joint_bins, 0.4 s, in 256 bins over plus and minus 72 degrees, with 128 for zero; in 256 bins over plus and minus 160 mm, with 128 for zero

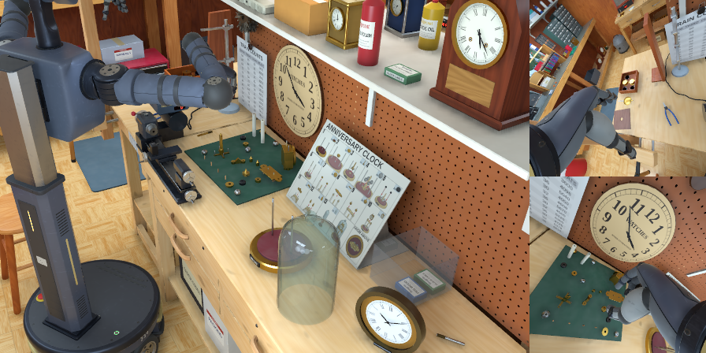R joints 101 81 -89 131 63 -102 85, 425 -393 281, -7 -5 -100, 74 -67 -2, 22, tips 15 20 124, 16 71 125, 6 44 74, -10 40 66, -21 39 59. L joints 109 43 -72 102 78 -98 56, 541 175 456, 0 0 -100, -100 0 0, 96, tips 15 12 123, 21 -106 124, 4 -106 125, -13 -107 122, -28 -104 102. Torso joints 719. Base. Camera -1114 -1381 1111, 74 40 -54, 48 -88 0

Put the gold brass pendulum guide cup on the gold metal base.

110 139 118 130 112 130 152 70 128 128 128 128 128 128 128 128 128 128 128 128 128 128 128 128 128 128 128 128 128 128 255 128 128 128 128 128 128 128 128 128 128 128 128 128 128 128 128 128 128 128
